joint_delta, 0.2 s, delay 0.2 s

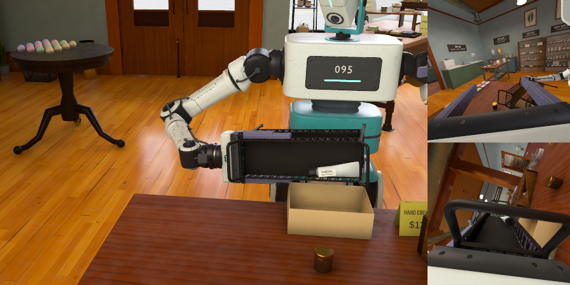R joints -4 57 -10 110 -27 57 -14, 391 -150 168, 19 98 11, 17 8 -98, 100. L joints 24 35 33 133 -72 84 -10, 375 196 377, 47 -88 -7, -88 -48 1, 128. Torso joints 343. Camera 1506 -182 635, -92 -13 -36, -13 99 0

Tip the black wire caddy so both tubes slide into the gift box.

R500510452479544498605490 L499500501501500500500500
